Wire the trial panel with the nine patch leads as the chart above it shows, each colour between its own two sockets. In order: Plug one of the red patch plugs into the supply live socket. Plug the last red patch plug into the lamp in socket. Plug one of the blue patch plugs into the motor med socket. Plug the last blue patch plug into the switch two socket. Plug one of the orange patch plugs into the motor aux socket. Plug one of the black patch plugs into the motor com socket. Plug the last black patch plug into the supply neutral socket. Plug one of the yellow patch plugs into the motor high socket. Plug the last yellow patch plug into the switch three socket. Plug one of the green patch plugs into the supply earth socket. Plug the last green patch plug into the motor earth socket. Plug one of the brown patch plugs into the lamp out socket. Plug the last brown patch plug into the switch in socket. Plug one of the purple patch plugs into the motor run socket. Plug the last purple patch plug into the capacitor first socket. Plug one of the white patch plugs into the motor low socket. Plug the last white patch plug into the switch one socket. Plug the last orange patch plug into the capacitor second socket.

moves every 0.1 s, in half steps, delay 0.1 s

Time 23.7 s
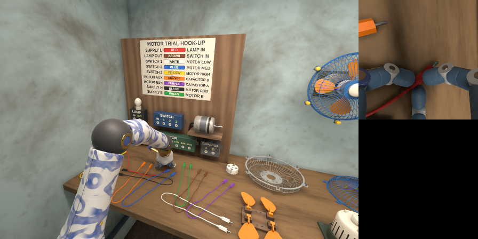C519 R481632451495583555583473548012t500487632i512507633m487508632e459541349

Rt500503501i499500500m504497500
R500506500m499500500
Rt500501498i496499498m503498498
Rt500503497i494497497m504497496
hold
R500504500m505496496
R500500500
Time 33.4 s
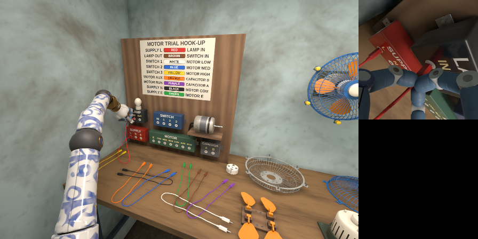C519 R424581491528570566593464499000t500490633i502502629m490506633e426559374

hold
hold
hold
hold
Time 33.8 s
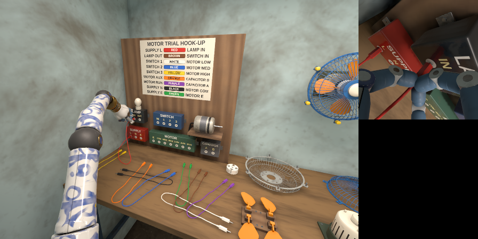C519 R424581491528569566593463499000t500491633i502502629m490506633e426558373

hold
hold
hold
hold
hold
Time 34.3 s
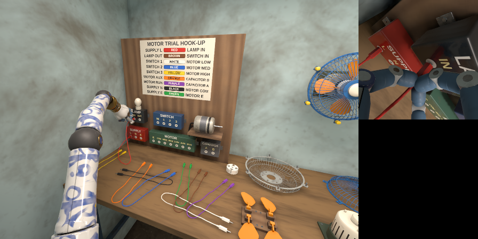C519 R424581491528569566593463499000t500491633i502502629m490506633e426558373

R503502503
hold
R504500506
R506500508
R507502511t500523480
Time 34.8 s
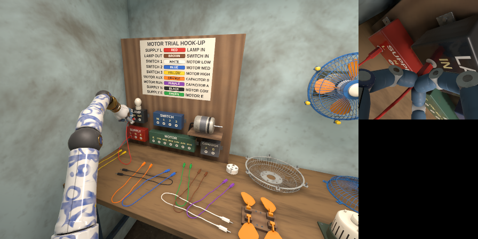C519 R424581491528569566593463499000t500491633i502502629m490506633e426558373

R508502513
R507502515
R509502518
hold
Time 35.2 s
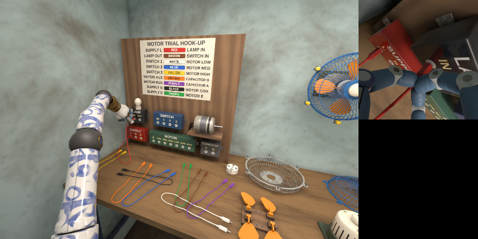C519 R424581491528570566593464499000t500491633i502502629m490506633e426559374

hold
hold
hold
R513506517
R517506518
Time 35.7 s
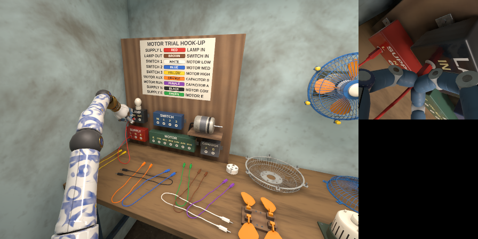C519 R424581492528570566593464499000t500490633i502502628m490506633e426560375

hold
hold
R510504514
hold
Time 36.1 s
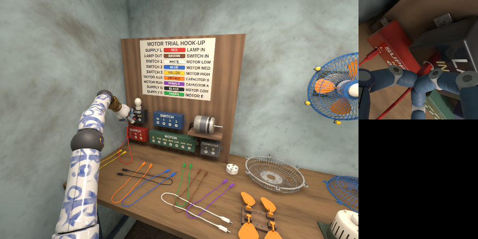C519 R425581492527570566593464499000t500490633i502502628m490506633e426560375

hold
hold
hold
hold
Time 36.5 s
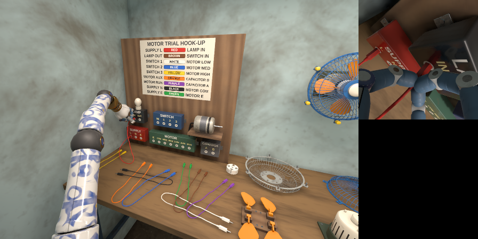C519 R425581492527570566593464500000t500490633i502502628m490506633e426560375

hold
hold
hold
hold
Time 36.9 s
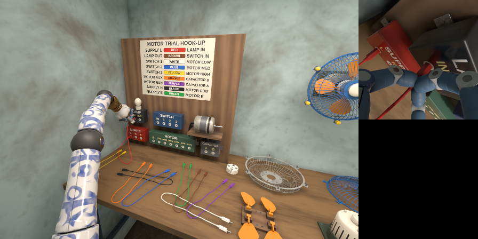C519 R425581492527570566593464500000t500490633i502502628m490506633e426560375

hold
hold
hold
R508504507
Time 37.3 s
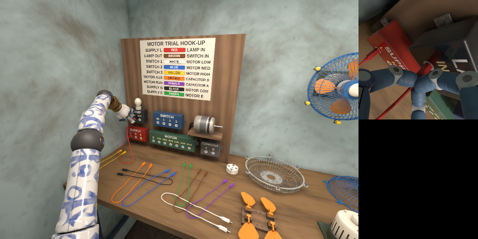C519 R425581492527570566593464500000t500490633i502502628m490506633e426560375

R506506502t500519484i485490483m524486475
R506506500t500507493i497497496m512493490
R504504499t500496499i509504503m499500498
R504502499t500494499i511506504m496502499
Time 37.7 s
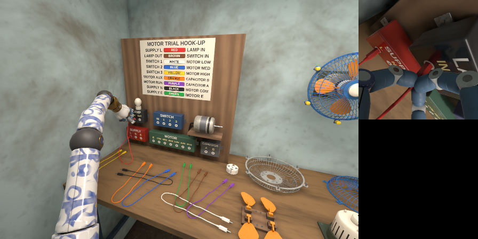C519 R425581492528569567593464499000t500490633i502502629m491506633e426559374

R502496494t500495500
R501486479t500496501i508505504m496502501
R500478464500502500500t500499501i504502502
R510478446497504501500
